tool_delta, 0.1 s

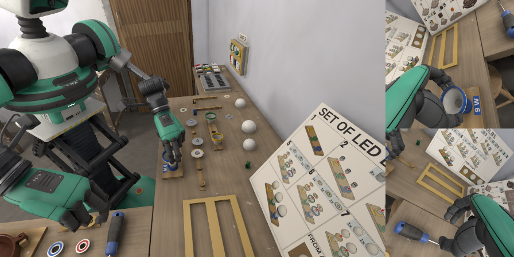R -226 341 201, 1 100 0, 100 -1 -1, 32, tips 15 23 124, 24 71 125, 6 70 125, -10 40 66, -22 39 59. L -97 420 448, 3 100 0, -48 2 87, 50, tips 15 -13 124, 24 -78 125, 6 -79 125, -10 -43 56, -22 -42 51. Base. Camera 1297, -3 58 81, 100 6 0

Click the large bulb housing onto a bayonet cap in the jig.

R499501501500500500501t500500500i500500499m500500500l500500500 L500500502499500500485t503463490i498519496m499518495r500500500l501500501 B500500500
